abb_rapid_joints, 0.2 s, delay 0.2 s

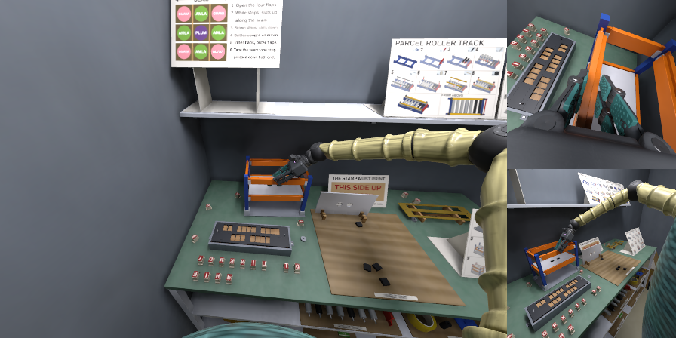R joints 113 34 47 90 -11 -44 92, 816 -50 270, -6 74 -67, 100 7 0, 22. Torso joints 790. Base. Camera 137 8 805, 81 8 -58, 10 -100 0
MoveAbsJ [112.6,34.0,47.3,89.5,-11.3,-43.8,92.1], vmax, fine, tool0;
g_MoveTo 21.7;
Set_torso [789.8];
Set_base [0.0,0.0,0.0];

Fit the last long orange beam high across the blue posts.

MoveAbsJ [112.8,34.1,47.2,89.6,-11.3,-43.8,92.2], vmax, fine, tool0;
g_MoveTo 35.8;
Set_base [0.1,0.0,0.0];
